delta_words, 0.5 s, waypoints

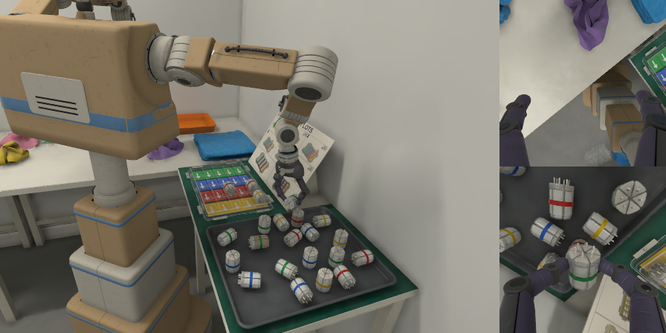R 161 526 809, 18 98 1, -81 14 57, 33, tips 0 -24 146, 0 25 146. L -488 261 1283, 0 100 0, 94 0 -34, 126, tips 0 75 146, 0 -74 147. Base. Camera 634, 2 45 89, 100 -5 0

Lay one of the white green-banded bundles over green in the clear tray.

R left 90 away 120 tipnear 1 ccw 18 tipleft 4 close 17t500511497i500483495 L right 0 tipaway 0 B500500501
